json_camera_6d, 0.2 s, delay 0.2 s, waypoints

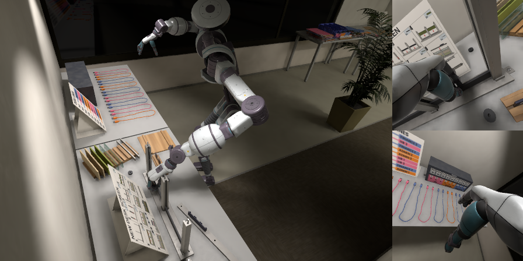R -412 -667 2046, -8 77 63, -100 -3 -9, 119, tips 21 -14 152, 30 130 154, 6 130 155. L -222 309 1333, -9 77 63, 88 -24 42, 2, tips 22 -47 153, 30 -69 155, 6 -70 154. Base. Camera 1150, 8 -77 -63
{"right": {"position": [-0.412, -0.667, 2.046], "rotation": [0.047, 0.632, -0.773, -0.996, -0.033, -0.087], "gripper": 0.119, "thumb": [0.021, -0.014, 0.152], "index": [0.030, 0.130, 0.154], "middle": [0.006, 0.130, 0.155]}, "left": {"position": [-0.222, 0.309, 1.333], "rotation": [-0.474, -0.591, 0.653, 0.876, -0.238, 0.420], "gripper": 0.002, "thumb": [0.022, -0.047, 0.153], "index": [0.030, -0.069, 0.155], "middle": [0.006, -0.070, 0.154]}, "base": [0.000, 0.000, 0.000]}

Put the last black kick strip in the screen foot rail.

{"right": {"position": [-0.412, -0.668, 2.046], "rotation": [0.047, 0.632, -0.774, -0.996, -0.034, -0.088], "gripper": 0.119, "thumb": [0.021, -0.013, 0.152], "index": [0.030, 0.130, 0.154], "middle": [0.006, 0.130, 0.155]}, "left": {"position": [-0.223, 0.319, 1.342], "rotation": [-0.477, -0.582, 0.659, 0.874, -0.233, 0.426], "gripper": 0.001, "thumb": [0.024, -0.063, 0.147], "index": [0.030, -0.056, 0.150], "middle": [0.006, -0.065, 0.151]}, "base": [0.000, 0.000, 0.000]}
